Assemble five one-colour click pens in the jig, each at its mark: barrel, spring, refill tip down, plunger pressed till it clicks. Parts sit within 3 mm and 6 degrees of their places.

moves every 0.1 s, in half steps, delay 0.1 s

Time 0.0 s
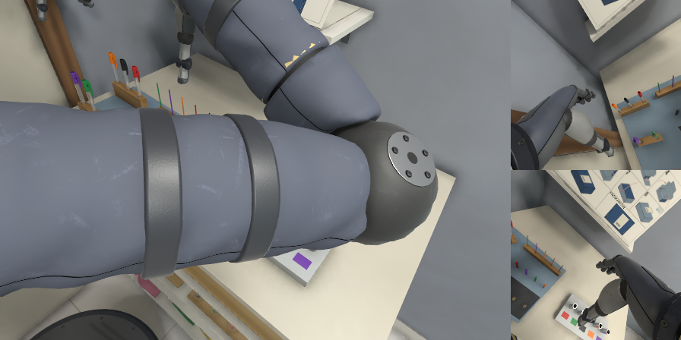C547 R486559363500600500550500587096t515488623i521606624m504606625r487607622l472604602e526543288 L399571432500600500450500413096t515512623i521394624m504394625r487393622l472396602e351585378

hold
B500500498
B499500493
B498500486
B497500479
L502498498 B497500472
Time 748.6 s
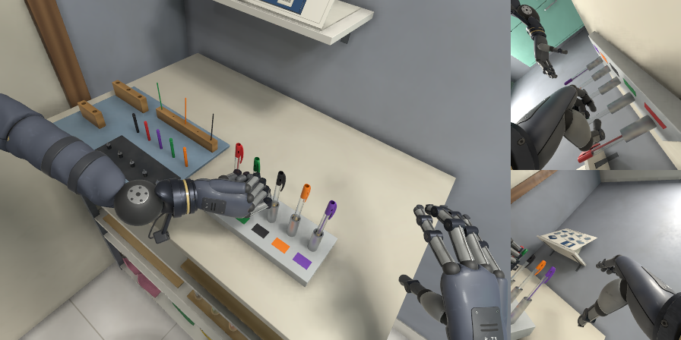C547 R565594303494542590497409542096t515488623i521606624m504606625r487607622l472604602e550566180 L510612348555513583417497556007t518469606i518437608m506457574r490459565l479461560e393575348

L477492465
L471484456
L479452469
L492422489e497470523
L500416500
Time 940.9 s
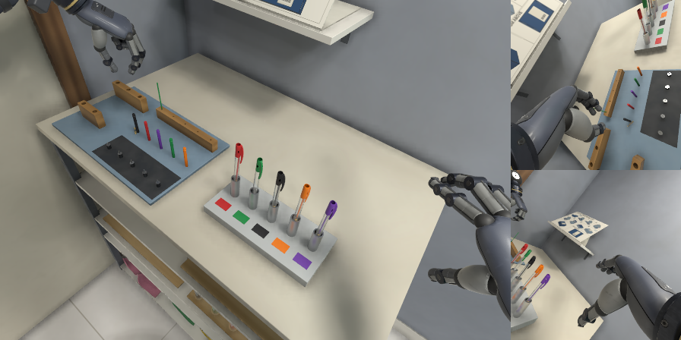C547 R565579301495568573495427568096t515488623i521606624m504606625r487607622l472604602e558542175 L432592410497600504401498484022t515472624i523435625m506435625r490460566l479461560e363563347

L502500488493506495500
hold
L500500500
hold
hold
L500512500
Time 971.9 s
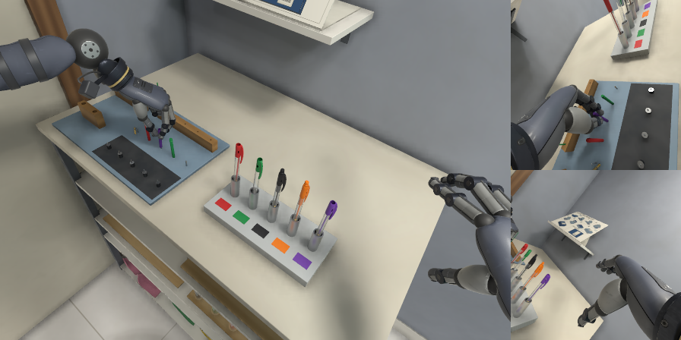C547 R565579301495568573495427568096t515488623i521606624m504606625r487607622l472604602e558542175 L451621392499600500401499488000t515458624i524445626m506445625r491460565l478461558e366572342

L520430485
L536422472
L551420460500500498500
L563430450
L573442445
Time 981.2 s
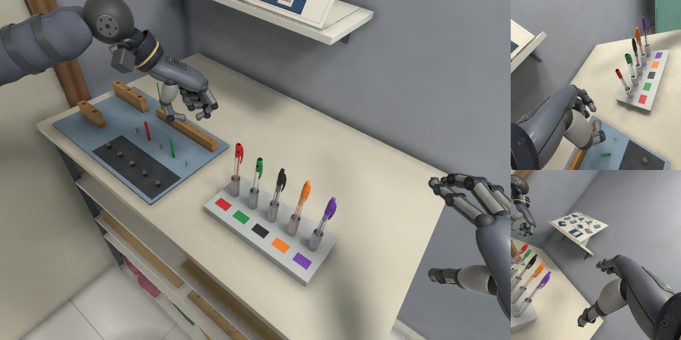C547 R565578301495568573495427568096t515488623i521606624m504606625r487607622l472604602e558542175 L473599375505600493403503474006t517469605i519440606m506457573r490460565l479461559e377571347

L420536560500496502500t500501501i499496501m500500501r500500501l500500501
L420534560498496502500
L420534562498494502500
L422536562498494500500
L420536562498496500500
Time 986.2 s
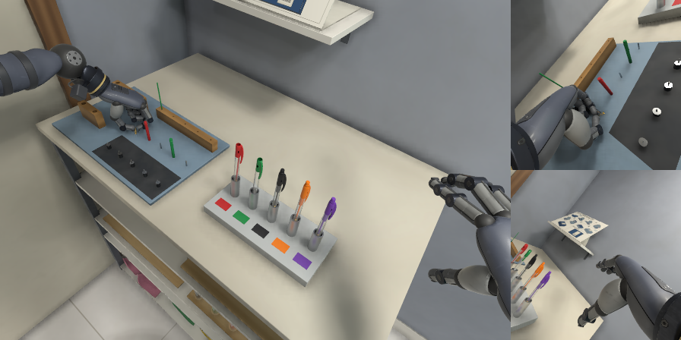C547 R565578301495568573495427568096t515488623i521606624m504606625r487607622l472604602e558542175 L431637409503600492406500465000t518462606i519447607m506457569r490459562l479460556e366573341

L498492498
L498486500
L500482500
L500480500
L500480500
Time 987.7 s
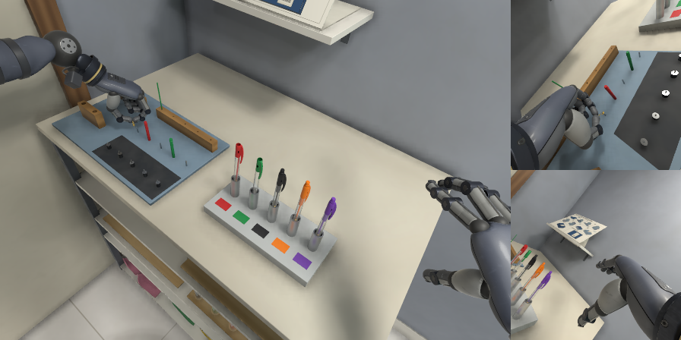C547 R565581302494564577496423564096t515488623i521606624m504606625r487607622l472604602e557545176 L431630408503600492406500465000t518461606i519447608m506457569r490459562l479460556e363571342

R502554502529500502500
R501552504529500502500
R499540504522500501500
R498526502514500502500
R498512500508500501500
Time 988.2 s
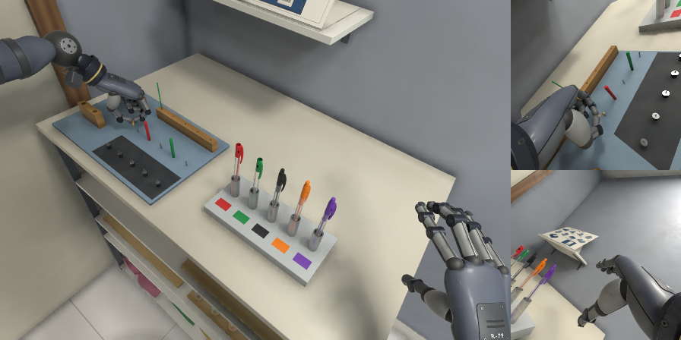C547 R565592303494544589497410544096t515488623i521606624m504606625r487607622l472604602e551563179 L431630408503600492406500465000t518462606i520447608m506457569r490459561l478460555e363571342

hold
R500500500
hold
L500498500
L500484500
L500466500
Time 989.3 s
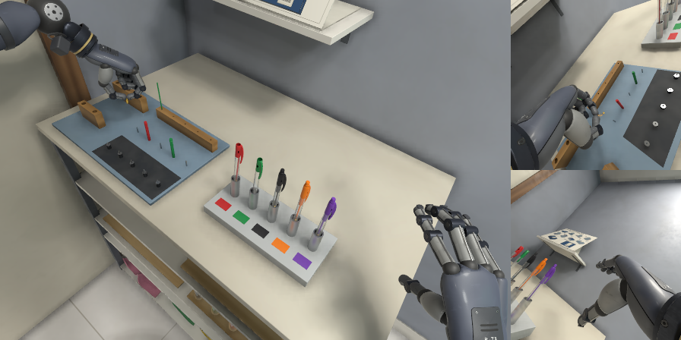C547 R565593303493542590497409542096t515488623i521606624m504606625r487607622l472604602e550566180 L431610408503600492406500465000t518462606i520447608m506457569r490459561l478460555e359564343

L502390500500502500500e488456518
L511402492502504500500
L520418483508506497500
L532448471517512493500
L541478464525518490500
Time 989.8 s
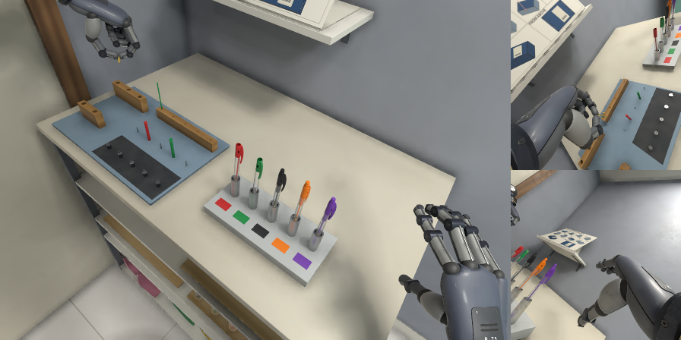C547 R565594303493542590497409542096t515488623i521606624m504606625r487607622l472604602e550566180 L435583405505600499405504470000t518462606i520447608m506457569r490459561l478460555e355554347

L548496458529522490500
L552500456531522489500
L554500454531520489500
L552500454531520489500
L552500454530522487500
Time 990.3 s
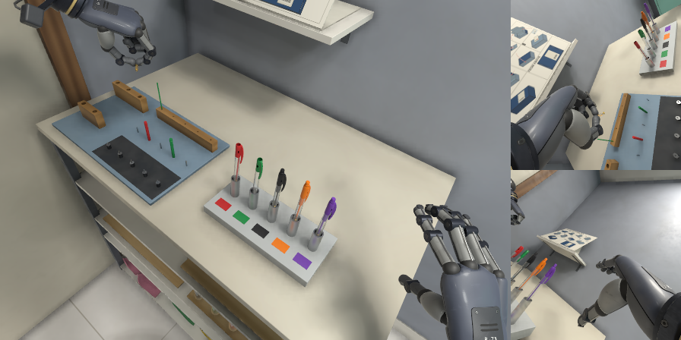C547 R565594303493542590497409542096t515488623i521606624m504606625r487607622l472604602e550566180 L448583396515596522402517490000t518462606i520447608m506457569r490459561l478460555e352556344

L552500454529522488500
L552500456529522490500
L554500456531522489500
L554500456531520489500
L552500456531520489500
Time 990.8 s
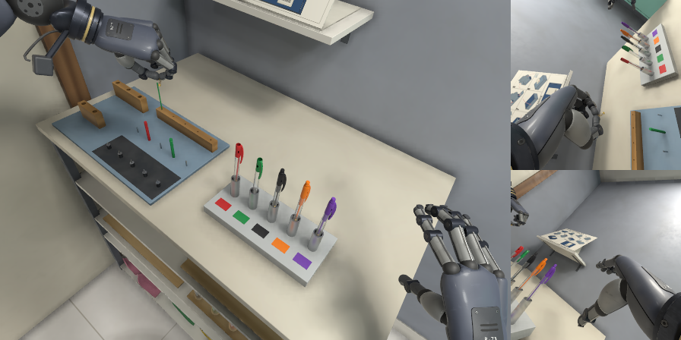C547 R565593303493542590497409542096t515488623i521606624m504606625r487607622l472604602e550566180 L462582384531585543405526516000t518462606i520447608m506457569r490459561l478460555e353561341

L552502456529522490500
L552502456529522490500
L550502456531520489500
L550502456531520489500
L552502458531522489500
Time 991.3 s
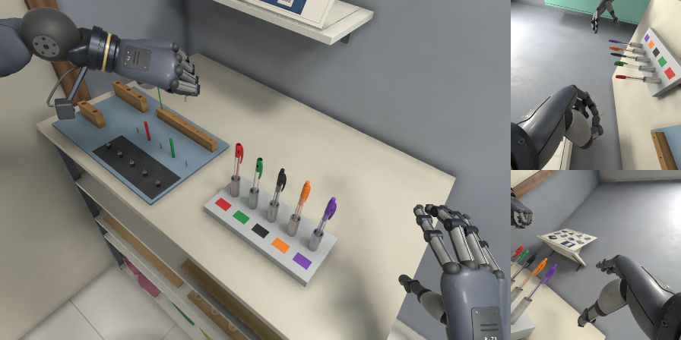C547 R565594303493542590497409542096t515488623i521606624m504606625r487607622l472604602e550566180 L477582373548567557413527541000t518462606i520447608m506457569r490459561l478460555e358570339

L552500458531522489500
L552502458529522490500
L552502458529522490500
L551502460531522489500
L551502460531522489500
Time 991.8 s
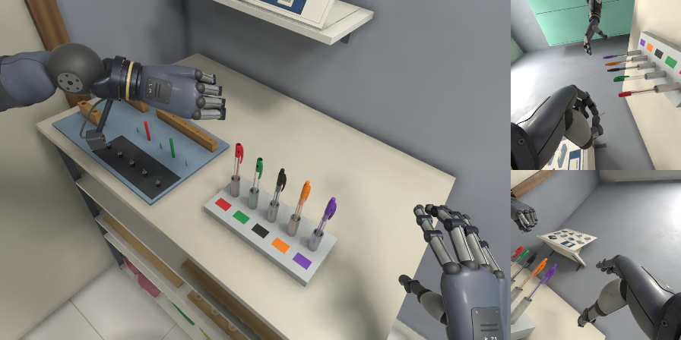C547 R565594303493542590497409542096t515488623i521606624m504606625r487607622l472604602e550566180 L493581361567542561428519566000t518462606i520447608m506457569r490459561l478460555e367576339

L553502460531520489500
L551502460529520490500
L547502463529522490500
L542506468529522490500
L535518475523516493500
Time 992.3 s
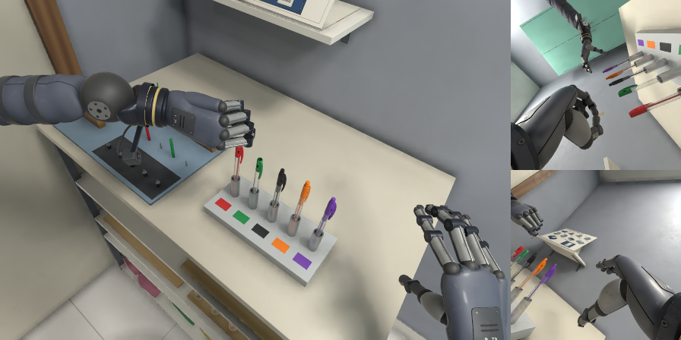C547 R565594303493542590497409542096t515488623i521606624m504606625r487607622l472604602e550566180 L506581351580520556442506581000t518462606i520447608m506457569r490459561l478460555e374576343

L529532478514510496500
L518536485506506497500
L507534493
L500522500
hold
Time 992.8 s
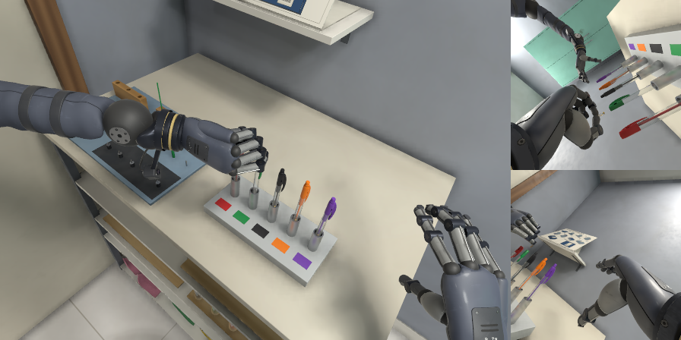C547 R565594303493542590497409542096t515488623i521606624m504606625r487607622l472604602e550566180 L511589347584512552447500585000t518462606i520447608m506457569r490459561l478460555e379573347

L498500500
hold
hold
L500508498500500498500
L502514498501500496500
L502518500501500496500
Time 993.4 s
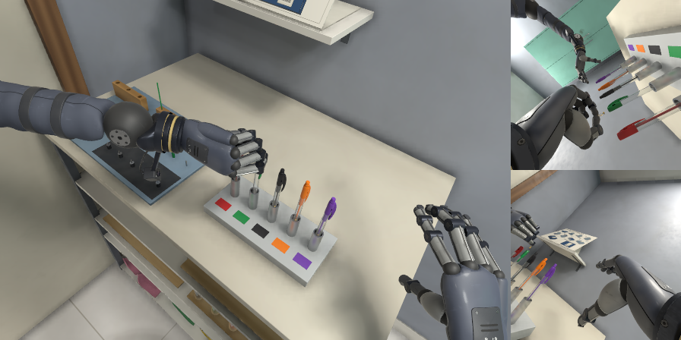C547 R565593303493542590497409542096t515488623i521606624m504606625r487607622l472604602e550566180 L511590347584512552447500585000t518462606i520447608m506457569r490459561l478460555e379573347

L500518500
L498514502
L496510503
L495504505
L495502505
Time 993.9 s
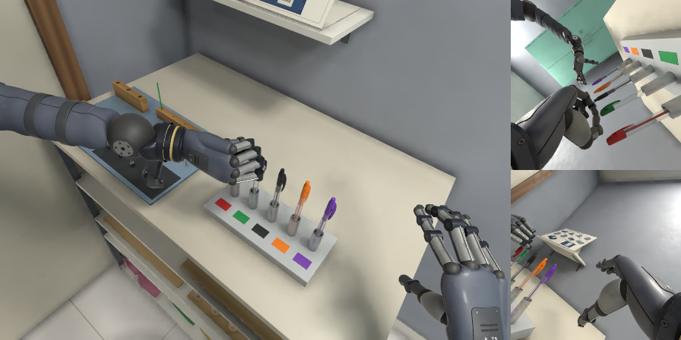C547 R565594303493542590497409542096t515488623i521606624m504606625r487607622l472604602e550566180 L511594347585510552447501585000t518462606i520447608m506457569r490459561l478460555e380572348

L496500503t501498499
hold
hold
L502500498
L501500496
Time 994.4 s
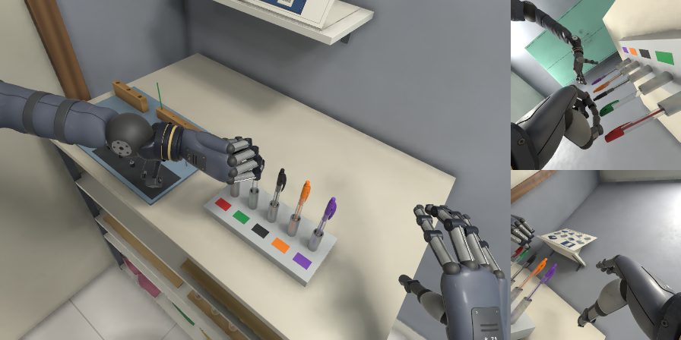C547 R565594303493542590497409542096t515488623i521606624m504606625r487607622l472604602e550566180 L510594348585510552447501585000t518462606i520447608m506457569r490459561l478460555e380571348

hold
hold
hold
Lt500498499
Ll501500501
Lt500499500m500500501r500500501
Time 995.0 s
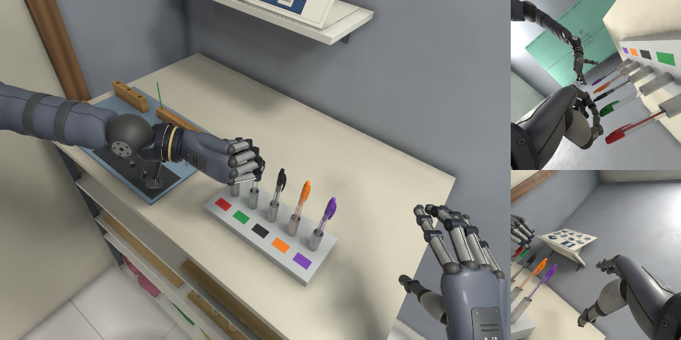C547 R565594303493542590497409542096t515488623i521606624m504606625r487607622l472604602e550566180 L510594347585510552447501585000t518462606i520447608m506457569r490459561l478460555e380572348

Li499501500
Lm500500502r500500502l500501501
Ll500501501
Ll500501501
Li500500499l500500501
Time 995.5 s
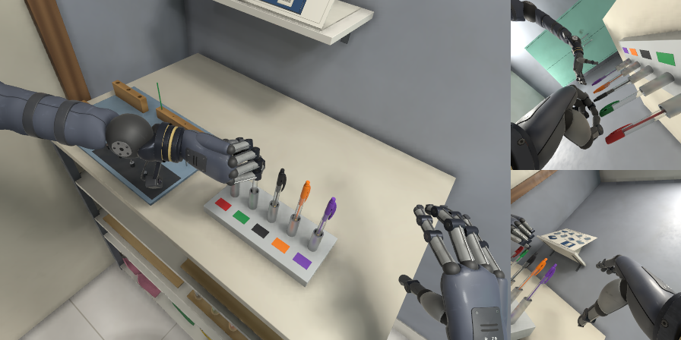C547 R565594303493542590497409542096t515488623i521606624m504606625r487607622l472604602e550566180 L510594347585510552447501585000t518462607i519447608m506457570r490459563l479460556e380572348

Lm500500501
L502498500503500504500r500500501
L502498500503500508500i500501500
L500498498503500510500
L500500498505500509500
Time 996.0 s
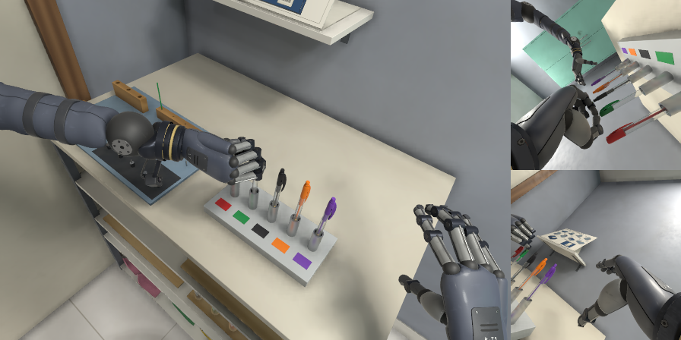C547 R565594303493542590497409542096t515488623i521606624m504606625r487607622l472604602e550566180 L511594347584512552447498585000t518461607i519447608m507457571r490459564l479461557e380572348

L500500500l500500501
Lt499500499
hold
hold
L498500500
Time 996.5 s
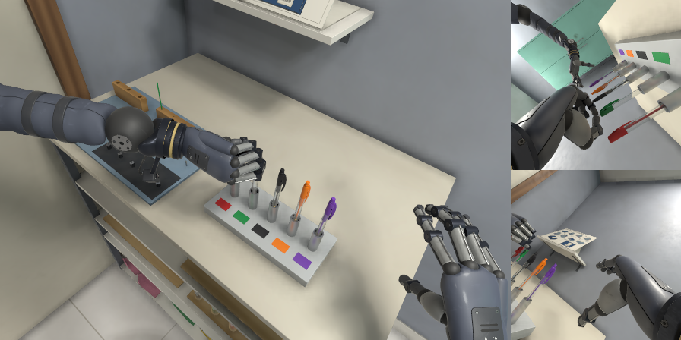C547 R565594303493542590497409542096t515488623i521606624m504606625r487607622l472604602e550566180 L511594347584514553448494585000t518462606i519447608m507457571r490459564l478461558e380573347

L498502500t500499500m500499501
hold
hold
hold
hold
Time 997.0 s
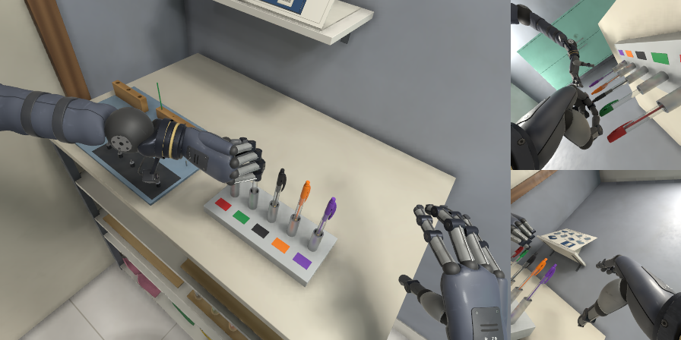C547 R565593303493542590497409542096t515488623i521606624m504606625r487607622l472604602e550566180 L511594347584514553448494585000t517462606i519447608m507456572r490459564l478461558e380573347

L500498502
hold
hold
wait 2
L500502498
hold
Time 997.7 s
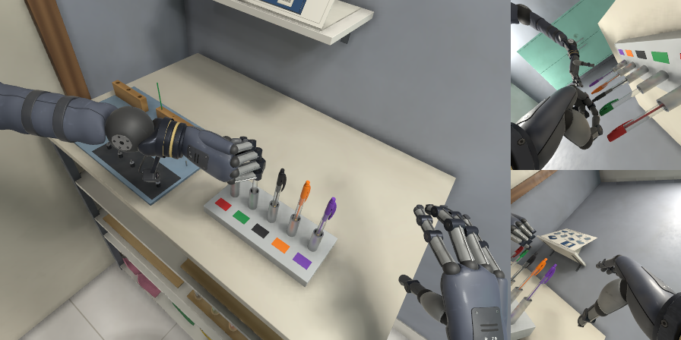C547 R565594303493542590497409542096t515488623i521606624m504606625r487607622l472604602e550566180 L511594348584514553448494585000t517462606i519447608m507456572r490459564l478461558e380573347

hold
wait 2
Lt500500499i500501500
Lt500502500i500498500
hold
Li500497500
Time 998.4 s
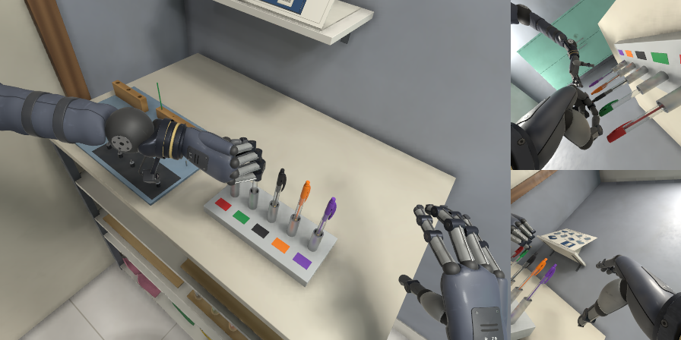C547 R565594303493542590497409542096t515488623i521606624m504606625r487607622l472604602e550566180 L511594347584514553448494585000t517462606i519447608m507456572r490459564l478461558e380573347

Lt500499500m500500501r500500501l500500501
Lr500500502
Lt500499500m500500502
R500494500496500501500
R500486500492500499500
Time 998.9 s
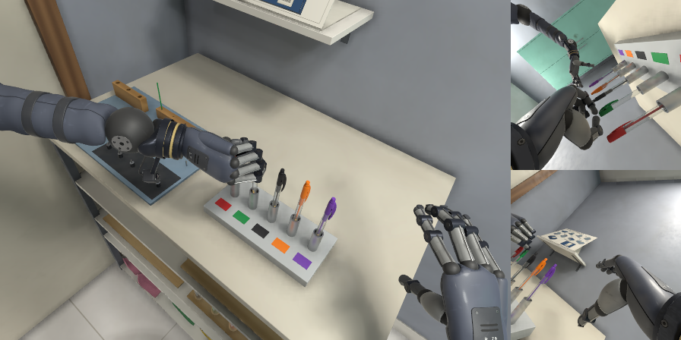C547 R565594303493542590497409542096t515488623i521606624m504606625r487607622l472604602e550566180 L511594347584514553448494585000t517462606i519444608m507456573r490459566l478461559e380573347

R500472498486500498500
R499458496477500497500
R499448496471500498500
R499446496469500498500
R500454498473500498500
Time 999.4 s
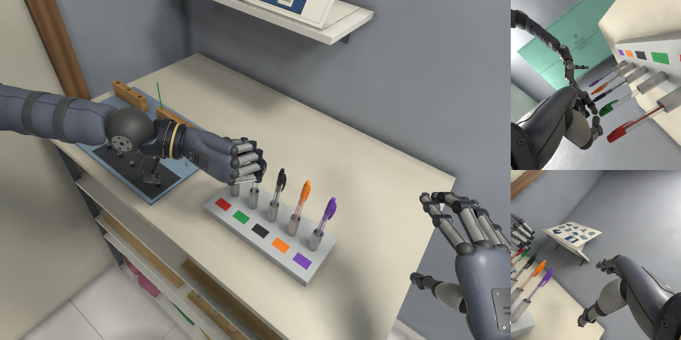C547 R565584302494559581496419559096t515488623i521606624m504606625r487607622l472604602e556550176 L511594347584514553448494585000t517462606i519444608m507456574r490459566l478461559e380573347

R500466498482500499500
R502480498490500499500
R502492498
hold
hold
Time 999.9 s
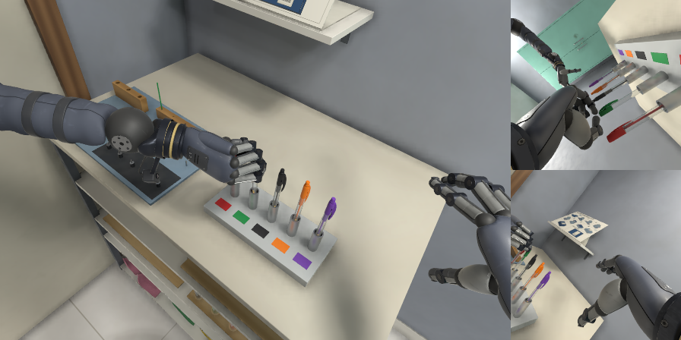C547 R565578301495568573495427568096t515488623i521606624m504606625r487607622l472604602e558542175 L511594347584514553448494585000t517462606i519444608m507456574r490459566l478461559e380573347

hold
L495488505t500506500i499495499
L490478512500498500500
L474484530498492500500i499496500e474504488
L459494549498484500500e460510476
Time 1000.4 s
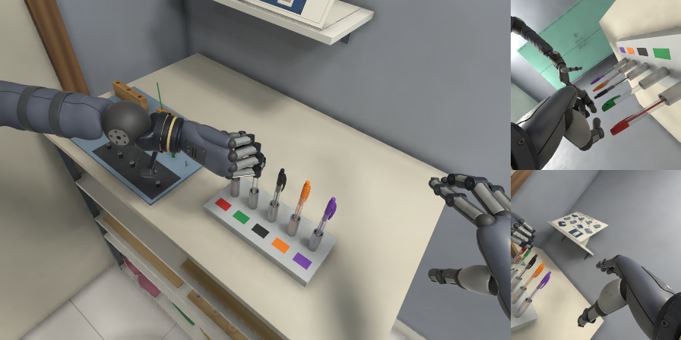C547 R565579301495568573495427568096t515488623i521606624m504606625r487607622l472604602e558542175 L509591349583514554447494584004t517467606i518439607m507456574r490459566l478461559e378572347

L445500565498480498500e450504475
L436500574498478498500e448498479
L435502578498478500500e449492483
L435502578498478500500e453486485
L436510576498476498500e459488484
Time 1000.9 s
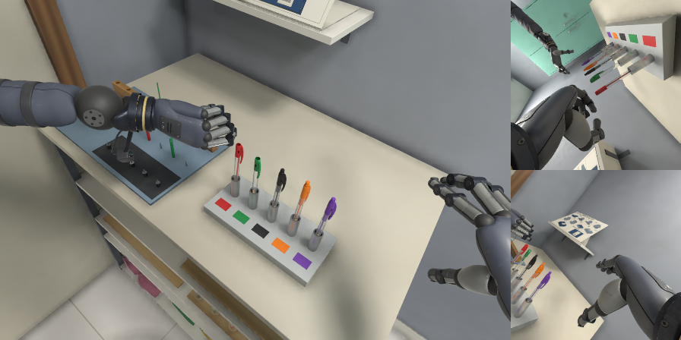C547 R565579301495568573495427568096t515488623i521606624m504606625r487607622l472604602e558542175 L493591368572515568432496573005t517468606i518439608m507456574r490459566l478461559e366572342

L436518576498476498500e465494481
L436520576498478500500e469496482
L435520578498478500500
L437522578498478500500
L437522578498476500500
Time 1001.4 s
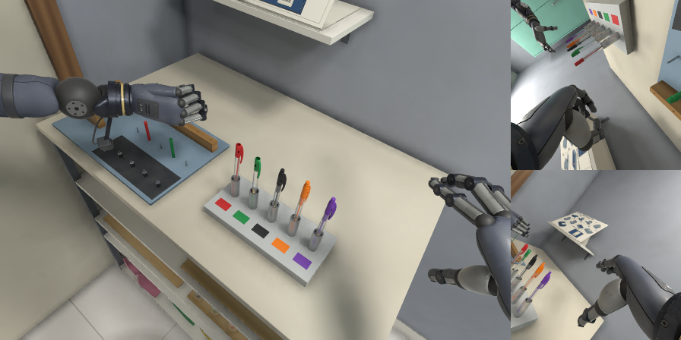C547 R565579301495568573495427568096t515488623i521606624m504606625r487607622l472604602e558542175 L475596390556517581418498558005t517468606i518439608m507456574r490459566l478461559e357568339

L437520578498476498500
L437520578498478498500
L437520578500478500500
L436520576498478500500
L441520569498478500500
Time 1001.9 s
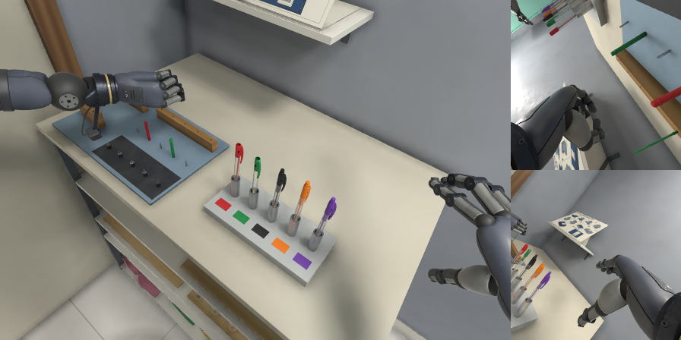C547 R565579301495568573495427568096t515488623i521606624m504606625r487607622l472604602e558542175 L458601411539518590408499540005t517468606i518439608m507456574r490459566l478461559e353566338

L450514562498482500500
L464514544498486500500
L476506532500490500500
L488506514
L497500505
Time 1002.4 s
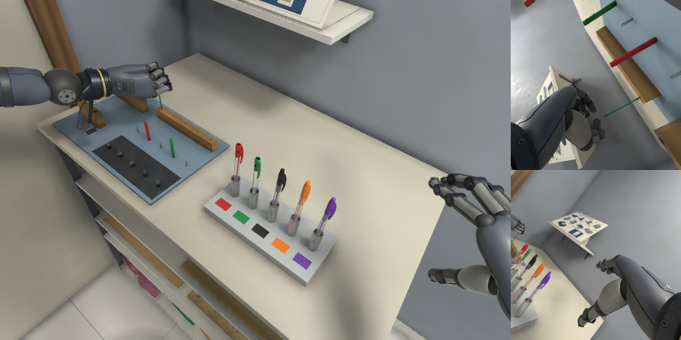C547 R565579301495568573495427568096t515488623i521606624m504606625r487607622l472604602e558542175 L447605424527519594404500527005t517468606i518439608m507456574r490459566l478461559e353566338

hold
hold
L501508504
L501516506e508492511
L501520504
L498518502
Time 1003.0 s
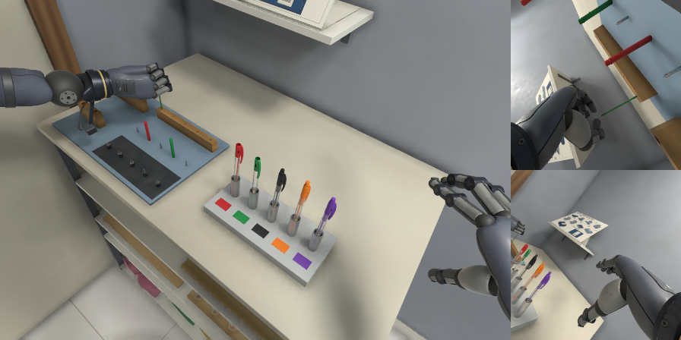C547 R565578301495568573495427568096t515488623i521606624m504606625r487607622l472604602e558542175 L447607425527519594404500527005t517468606i518439608m507456574r490459566l478461559e354566339

L500512500
hold
hold
Lt500496500i500504500
Lt500495500i500505500
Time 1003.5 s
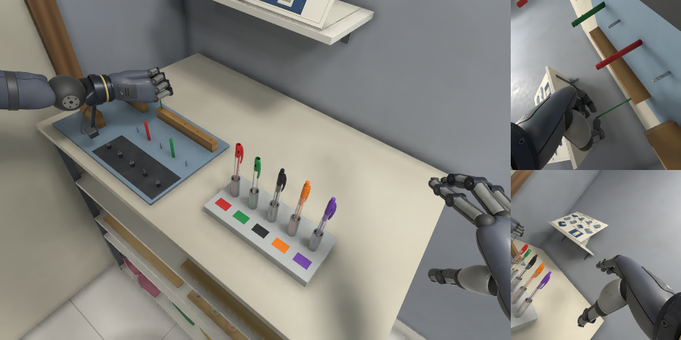C547 R565579301495568573495427568096t515488623i521606624m504606625r487607622l472604602e558542175 L447609425527519594404500527004t517467606i518440608m507456574r490459566l478461559e355566340

Li501505500
Li501505500
Lt500499500i501505500
Lt500499500i500505500
Lt500498500
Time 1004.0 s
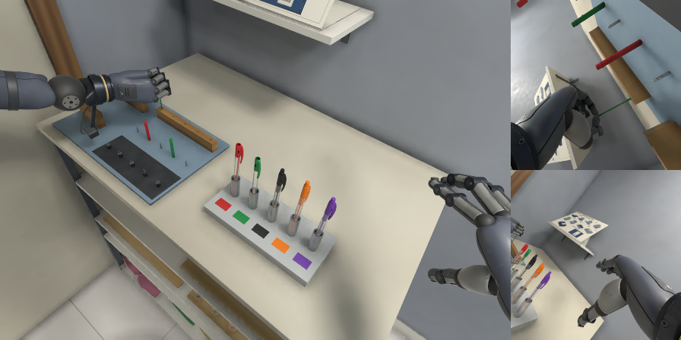C547 R565579301495568573495427568096t515488623i521606624m504606625r487607622l472604602e558542175 L447609425527519594404500527000t517463606i519447608m507456574r490459566l478461559e355566340

Lt500496500
Lt500496500
Lt500500499i500502498
Lt501500498i501503497m500500498r500500498l501500499
Li501503498m500500497r500500497l501500498
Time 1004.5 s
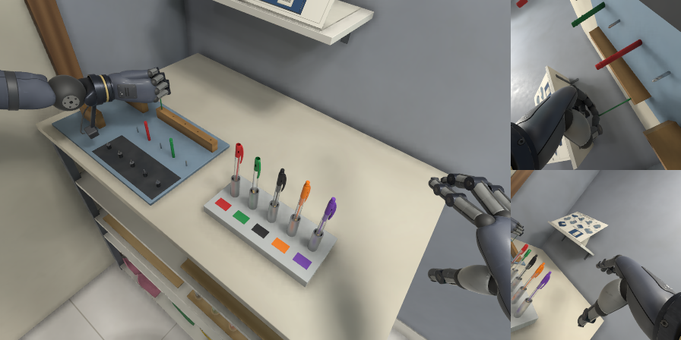C547 R565579301495568573495427568096t515488623i521606624m504606625r487607622l472604602e558542175 L447609425527519594404500527000t517461607i519448608m507456574r490459566l478461559e355566340

Lt500498499m500500497
Lm500500497r500500498l500500498
hold
hold
L500498498
L500492498
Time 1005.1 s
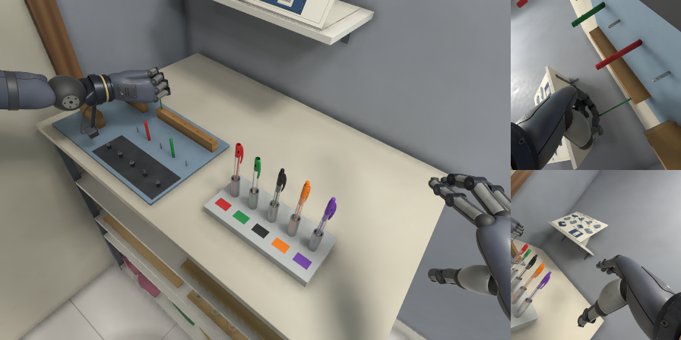C547 R565579301495568573495427568096t515488623i521606624m504606625r487607622l472604602e558542175 L447609425527519594404500527000t517462606i520449608m507456570r491459562l479460556e355566340

L500476498
L500458500
L502446498
L508442489500502500500
L529448465500508500500
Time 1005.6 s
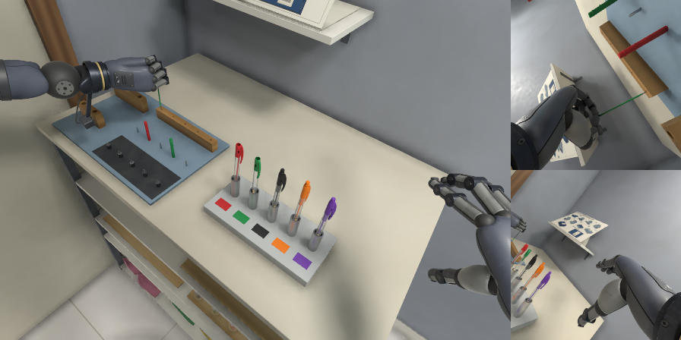C547 R565579301495568573495427568096t515488623i521606624m504606625r487607622l472604602e558542175 L447600424527519594404500527000t517462606i520449608m507456570r491459562l479460556e353565339

L548458442500512500500
L560462428500514500500
L562462424500514500500
L564460424502516500500e524548474
L564460424502516500500
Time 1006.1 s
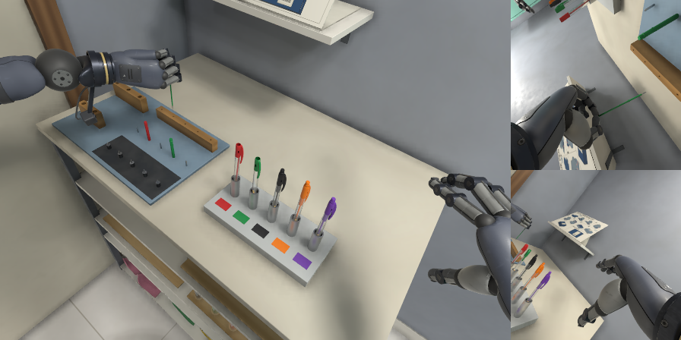C547 R565579301495568573495427568096t515488623i521606624m504606625r487607622l472604602e558542175 L461588407537519591408500538000t517462606i520449608m507456570r491459562l479460556e354574332

L564460424500516500500
L564458424500516500500
L566460424500516500500
L566460424500516500500e548530495
L564460424500516500500e552530496
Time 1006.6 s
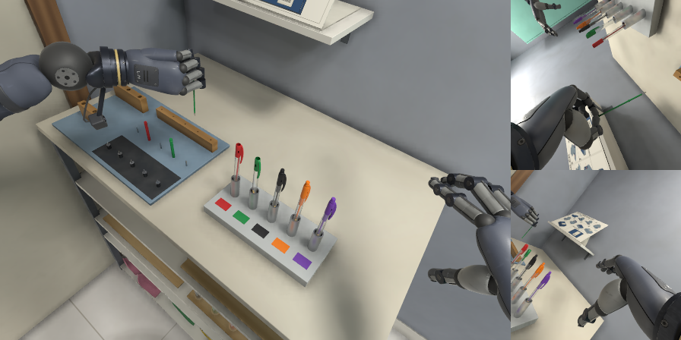C547 R565579301495568573495427568096t515488623i521606624m504606625r487607622l472604602e558542175 L479578387550519585414499551000t517462606i520449608m507456570r491459562l479460556e363584328

L564460424500516500500e555524502
L566460424500516500500
L566462424500516500500
L565470422502516500500
L563478422500516500500
